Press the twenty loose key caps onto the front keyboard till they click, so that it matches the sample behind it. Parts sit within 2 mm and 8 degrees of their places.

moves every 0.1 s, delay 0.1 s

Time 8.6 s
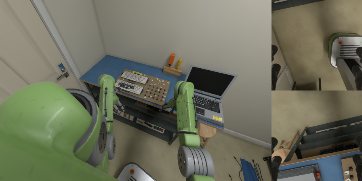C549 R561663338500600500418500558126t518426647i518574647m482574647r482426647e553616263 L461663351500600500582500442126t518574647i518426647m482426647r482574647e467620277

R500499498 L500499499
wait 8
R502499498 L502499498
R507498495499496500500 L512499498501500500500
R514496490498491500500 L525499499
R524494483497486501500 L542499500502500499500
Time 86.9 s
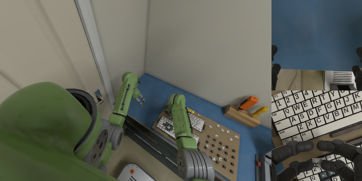C549 R571685345519597512553500415003t518489630i518508629m482514631r482486631e553616261 L498665371512598517582500442126t518574647i518426647m482426647r482574647e472620287

R503499479500537500500
R502501478500538500500
R501501477499538500500t500498502i500503502m500494497r500506497
R500503477499537500500t500497502i500505503m500496498r500504498
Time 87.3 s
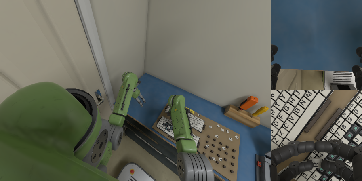C549 R572685336522597501499501400000t518491628i518504627m482514631r482487631e552618259 L498665371512598517582500442126t518574647i518426647m482426647r482574647e472620287

R500506477499537500500
R499509480499532500500t500500499i500499499m500492496r500508496
R499511486499524500500t500504497i500494496m500489493r500511493
R500509491499515500500m500488493
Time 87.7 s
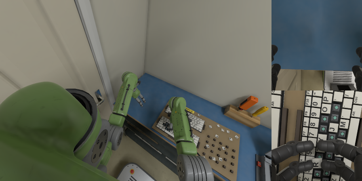C549 R572688327520597489450500413002t518489629i518507628m482514631r482486631e552620257 L498665371512598517582500442126t518574647i518426647m482426647r482574647e472620287

R500504496500506500500t500503499
Rt500500501i500500501m500491495r500509495
R500499498500500500500t500496502i500505503m500496498r500504498
R500499498
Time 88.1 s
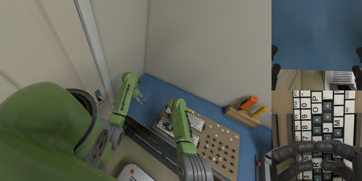C549 R571690326519597487443500418000t518491628i518505627m482514631r482486631e552621257 L498665371512598517582500442126t518574647i518426647m482426647r482574647e472620287

R500501498t500498501i500502501m500494497r500506497
R500504499t500503499i500496498m500491495r500510495
R500505499t500503499i500496498m500492495r500508495
R500504499t500499500i500502500m500496497r500504497
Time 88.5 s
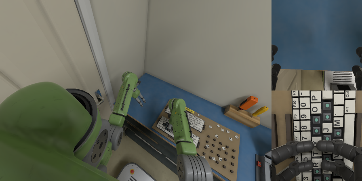C549 R571691326519597487442500418000t518490629i518506628m482514631r482486631e553621257 L498665371512598517582500442126t518574647i518426647m482426647r482574647e472620287

R500502499t500494502i500509503m500501499r500499499
R500501498t500493502i500511503m500503500r500497500
R500500498
hold
